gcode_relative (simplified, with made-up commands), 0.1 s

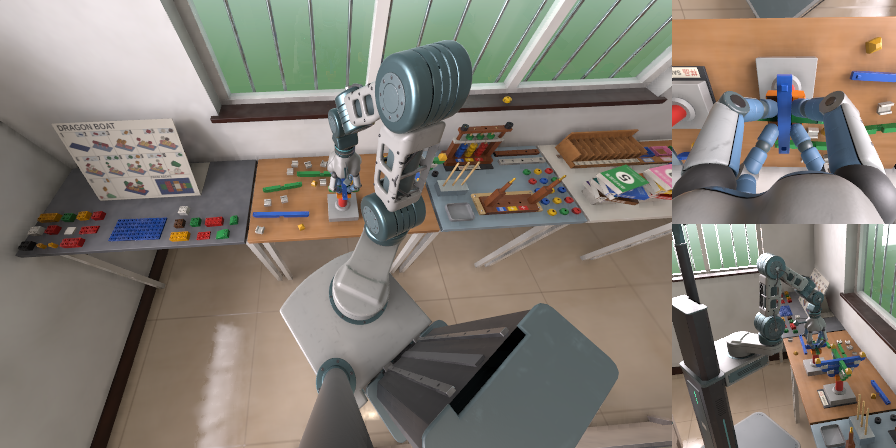R 383 -201 897, -1 -2 -100, 98 21 -1, 26, tips 0 -22 156, 23 0 157, 0 23 155, -22 0 155. Base. Head -36 61. Camera -7 124 1530, 39 -29 -88, -59 -80 0

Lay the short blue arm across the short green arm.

G91 G1 X0.2 Y0.1 Z5.2 A0.4 B-0.3 C0.0 S38.6
M100 (thumb) 0.0 -4.1 0.1
M100 (index) 4.1 0.0 0.2
M100 (middle) 0.0 4.0 1.1
M100 (ring) -5.0 0.0 1.1
